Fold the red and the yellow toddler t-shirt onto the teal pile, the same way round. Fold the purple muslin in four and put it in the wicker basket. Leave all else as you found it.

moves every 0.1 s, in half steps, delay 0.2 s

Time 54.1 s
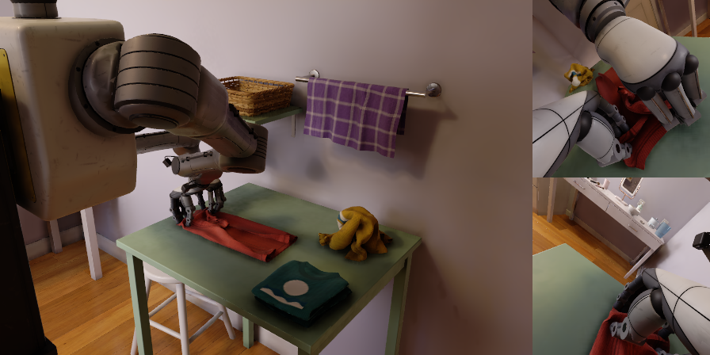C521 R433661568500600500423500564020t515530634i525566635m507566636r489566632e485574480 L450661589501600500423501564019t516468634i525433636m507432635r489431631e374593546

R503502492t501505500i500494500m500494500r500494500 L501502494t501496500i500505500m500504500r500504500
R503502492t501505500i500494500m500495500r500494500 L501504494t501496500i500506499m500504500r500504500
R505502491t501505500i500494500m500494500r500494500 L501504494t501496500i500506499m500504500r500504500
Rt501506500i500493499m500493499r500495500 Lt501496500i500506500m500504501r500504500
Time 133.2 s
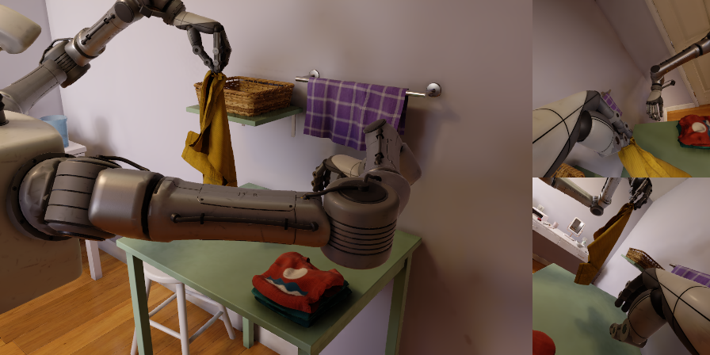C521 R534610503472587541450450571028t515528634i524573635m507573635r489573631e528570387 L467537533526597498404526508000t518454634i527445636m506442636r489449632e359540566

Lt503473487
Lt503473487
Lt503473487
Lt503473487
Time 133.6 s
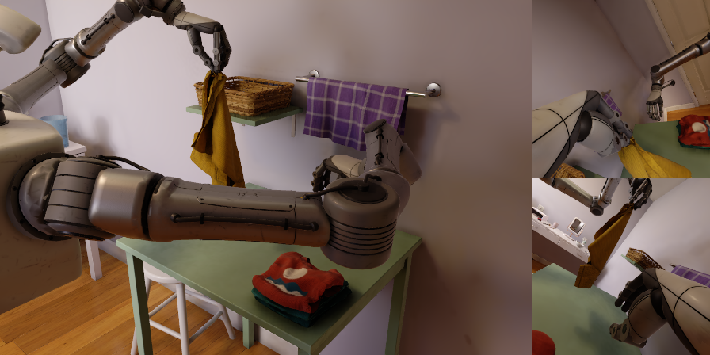C521 R534610503472587541450450571028t515528634i524573635m507573635r489573631e528570387 L467537533526597498404526508000t518454634i527445636m506442636r489449632e359540566

Lt503473487
Lt503473487
Lt503473487
Lt503473487
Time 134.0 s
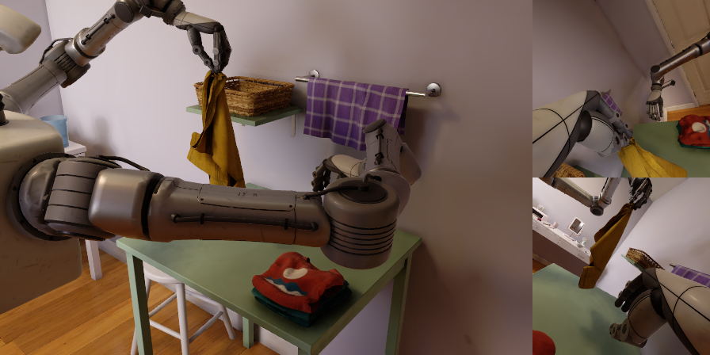C521 R534610503472587541450450571028t515528634i524573635m507573635r489573631e528570387 L467537533526597498404526508000t518454634i527445636m506442636r489449632e359540566

Lt503473487
Lt503473487
Lt503473487
Lt503473487
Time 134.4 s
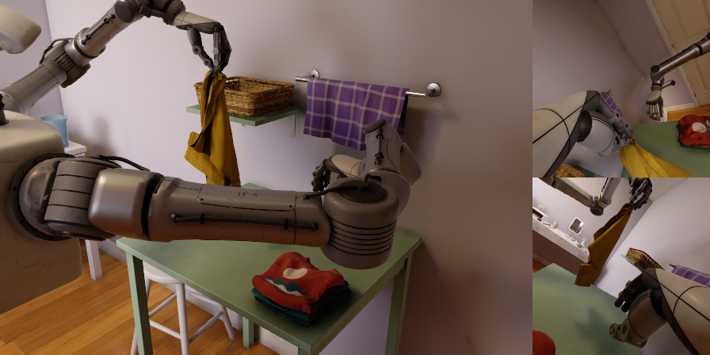C521 R534610503472587541450450571028t515528634i524573635m507573635r489573631e528570387 L467537533526597498404526508000t518454634i527445636m506442636r489449632e359540566

Lt503473487
Lt503473487
Rt500499500i500501500m500501500r500501500 Lt503473487
R494498497500500498500t499496500i500505500m500505500r500505500 L498498500500496500500t503473487
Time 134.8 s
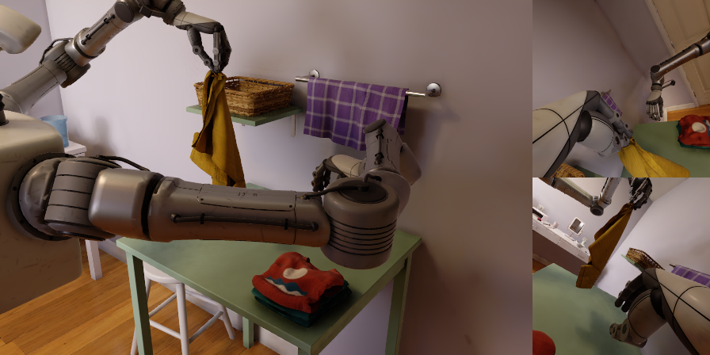C521 R534610503472587541450450571028t515528634i524573635m507573635r489573631e528570387 L467537533526597498404526508000t518454634i527445636m506442636r489449632e359540566

R489498491501500494500t499492500i500508500m500508500r500508500 L502498502500492500500t503473487
R482496484503502490500t498490500i500510500m500510500r500510500 L505498506500486500500t503473487
R475494477504502485500t498489500i500510500m500510500r500511500 L509498507500478500500t503473487
R473494475504502483500t499492500i500508500m500508500r500508500 L511498507500474498500t503473487
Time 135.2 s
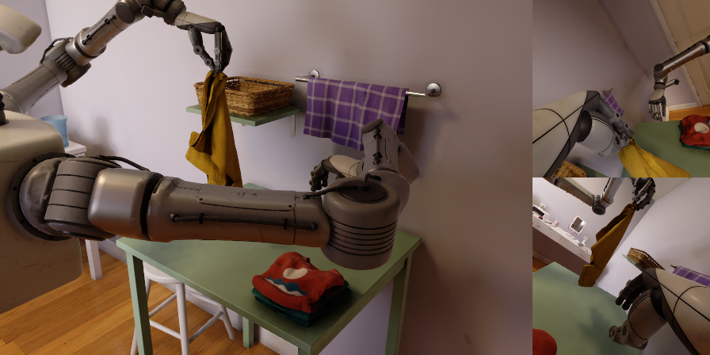C521 R533610502474587542449451571040t514523634i525579635m507579635r489579632e528570386 L468537533526597499403526504000t518454634i527445636m506442636r489449632e359540566

R473492475506502483500 L513496509502474498500t503473487
R473492477506502483500 L513498511502474500500t503473487
R474492479504502483500 L513498509500474500500t503473487
R474490479504500483500 L511498509500474500500t503473487
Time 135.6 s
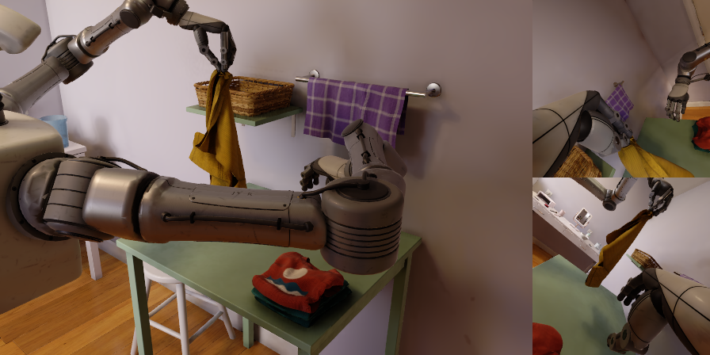C521 R528609497486588545445455570059t513514634i525588635m507588635r489589632e526566377 L471537535526597504404526486000t518454634i527446636m506442636r489449632e362537565

R474490481504500483500 L511498511502474500500t503473487
R474490481504502483500 L513496509502474500500t503473487
R474488483504502483500e489470475 L513498509500474500500t503473487
R476488485504502483500e490470479 L513498509500474500500t503473487
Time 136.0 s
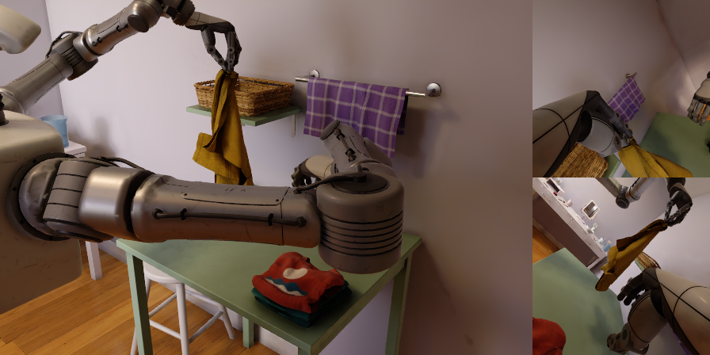C521 R524607493497588548440460569059t513513634i525588635m507589635r489589632e524560369 L474537538524597509409526468000t518454633i527446636m506442636r489449632e366535563

R476488485504502483500e490476481 L513498509502474500500t503473487
R476488485506502483500e487476477 L513498511502474498500t503473487
R474488487510504483500 L513498509502474498500t503473487
R475488491512506481500 L511498509500474500500t503473487
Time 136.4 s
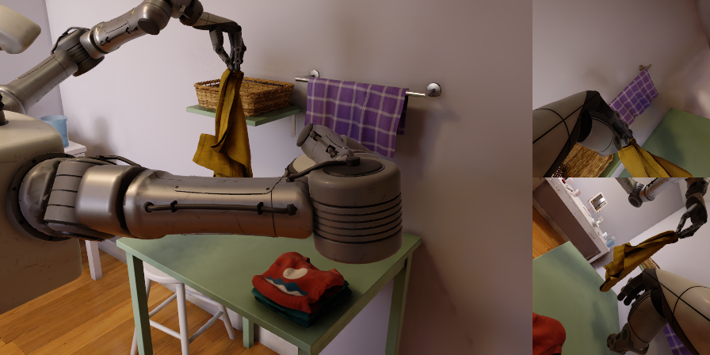C521 R520605490509586551436465569059t513513634i525588635m507589635r489589632e521554364 L478537540522597513417526451000t518453633i527446636m506442636r489449632e372532560

R475488493510506481500 L511496509500476500500t503473487
R475486497510506483500 L511498509502478500500t503473487m500511495
R472486499510504485500 L509500509502480500500t503473487
R470488499511502487500 L507498507500482500500t503473487
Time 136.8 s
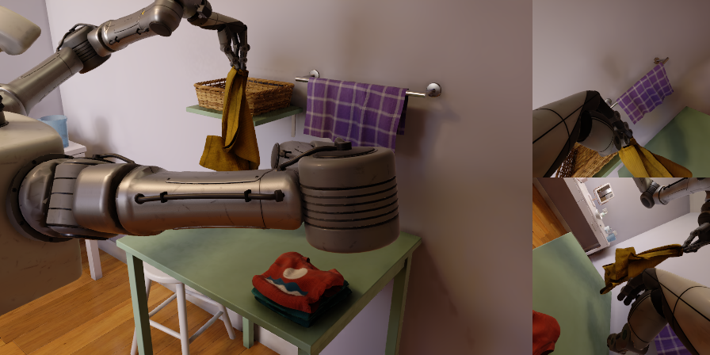C521 R516603488522580556435469569059t513513634i525588635m507589635r489589632e518548359 L481537542520597517427526437000t518453633i527446636m506441636r489449632e378529557

R470490501510504485500 L509498505500482500500t503473487
R466486504512506483500 L511498507500478500500t503473487e528486481
R464482504514508480500 L513498509502474500500t503473487
R462478506516508478500 L513496509502474500500t503473487
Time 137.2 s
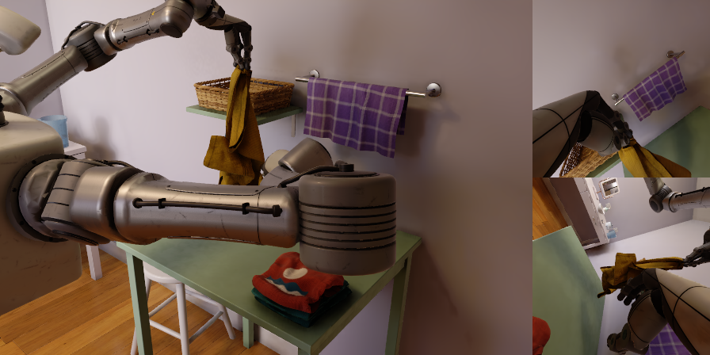C521 R510600488532573561434472569059t513513634i525588635m507589635r489589632e517553355 L484537544517597519437526427000t518453634i527446636m507441636r489449632e383528554

R463478510516508478500 L511498511500474500500t503473487
R461476512514506480500e511542523 L513498511500474500500t503473487m499512494e533488474
R461476514512506481500e513482531 L513500511502476500500t503473487e529478471
R463478512512506481500e514440535 L509498509502478500500t503473487e525476471
